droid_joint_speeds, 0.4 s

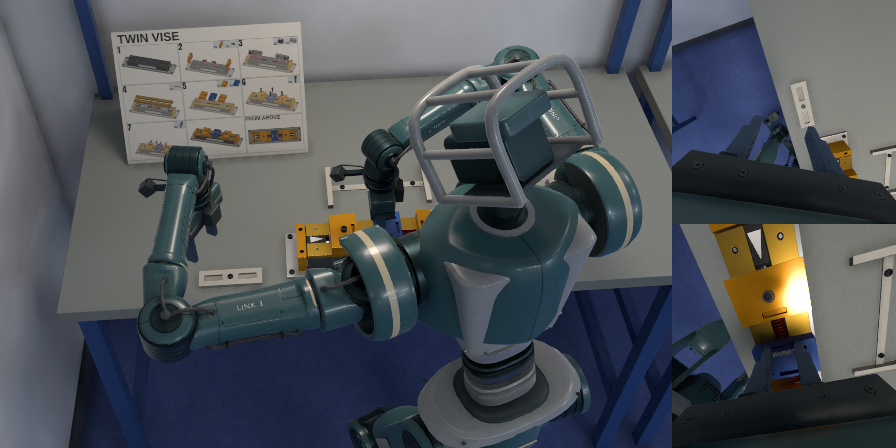R joints 100 5 -102 105 -83 77 28, 335 55 91, 0 0 -100, 94 -35 0, 29. L joints 106 85 -93 113 -84 101 -111, 363 414 176, 0 0 -100, 66 -75 1, 61. Torso joints 399. Base. Camera -687 597 1409, 60 -26 -75, -41 -91 -1

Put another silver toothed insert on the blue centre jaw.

[0.00, 0.00, 0.00, 0.00, 0.00, 0.00, 0.00, 0.64, 0.00, 0.00, 0.00, 0.00, 0.00, 0.00, 0.00, 0.45, 0.000, 0.000, 0.000, 0.000]
